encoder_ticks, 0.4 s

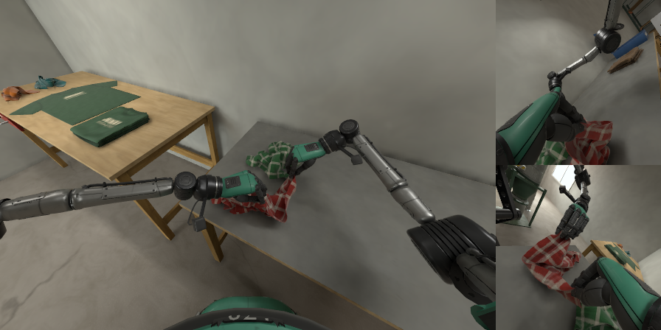R joints 43 33 -29 72 94 -89 -78, 506 -161 129, -2 25 -97, -7 96 25, 0, tips 16 43 125, 22 51 126, 5 49 126, -12 47 122, -28 49 109. L joints 70 52 -97 115 138 -10 -76, 385 -39 149, 13 -55 -83, -18 81 -56, 0, tips 13 -44 124, 21 -48 125, 4 -49 126, -12 -47 122, -28 -49 110. Torso joints 318. Base. Head 0 42. Camera 107 0 577, 71 0 -71, 0 -100 0
2543,2418,1715,2869,3117,1039,1166,0,16,43,125,22,51,126,5,49,126,-12,47,122,-28,49,109,2840,2637,946,3352,3623,1936,1179,0,13,-44,124,21,-48,125,4,-49,126,-12,-47,122,-28,-49,110,318,0,0,2048,2049,2526

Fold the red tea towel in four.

2540,2421,1719,2874,3119,1041,1168,0,20,81,102,19,27,114,5,37,119,-12,47,122,-28,50,109,2813,2642,974,3349,3631,1918,1165,0,20,-82,102,18,-28,114,5,-35,118,-12,-47,122,-28,-49,109,318,0,0,2048,2047,2526
